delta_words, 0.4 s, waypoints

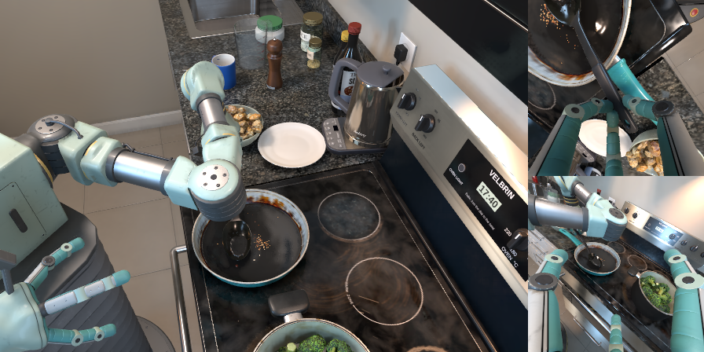R -253 578 339, 70 33 64, 62 16 -77, 142, tips 0 -82 147, 71 41 147, -71 41 147. L -92 772 796, 21 97 -6, -98 21 -5, 11, tips 0 19 146, 7 -9 144, -6 -9 142. Camera 870, -1 72 70, 100 1 0

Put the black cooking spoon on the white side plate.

R right 0 tipaway 0 L up 47 tipaway 0 close 11t500477488i492518490m503517494
